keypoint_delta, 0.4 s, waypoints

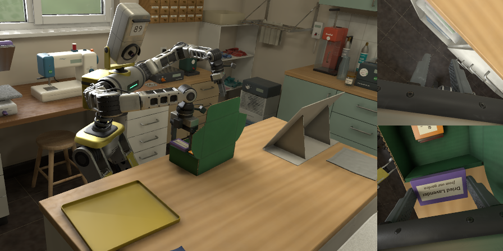R 26 634 1272, -1 100 0, 73 1 -69, 87. L 235 584 1798, 33 94 -9, -27 0 -96, 34. Base. Camera 756, 3 40 92, 100 -8 0

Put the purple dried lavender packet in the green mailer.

R586505586508500494495499506 B500500500
